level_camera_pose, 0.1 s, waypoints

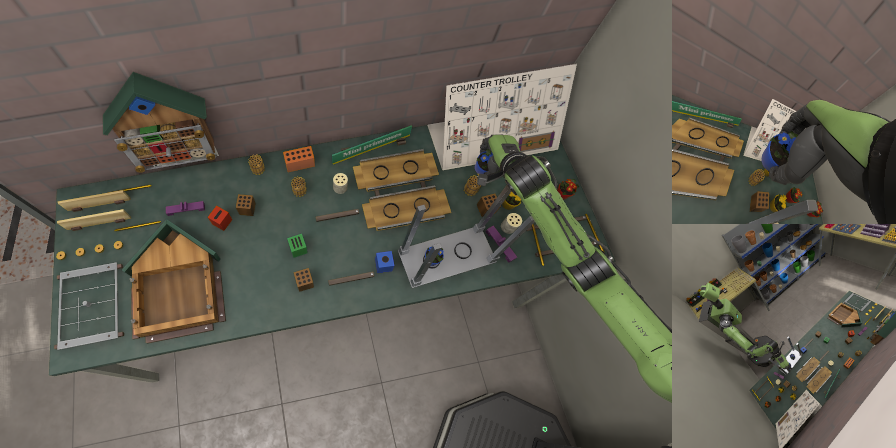R 373 994 580, -1 99 17, 4 -17 98, 44, tips 15 16 124, 23 76 125, 6 76 125, -10 38 60. Base. Camera 1381, -1 92 38, 100 1 0
R593749395499599517504483598044t500500500i500500500m500500500r500500500 B500500500

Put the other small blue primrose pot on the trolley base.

R590754392499599517504483598031t501511499i500494499m500494499r500502499 B500500499
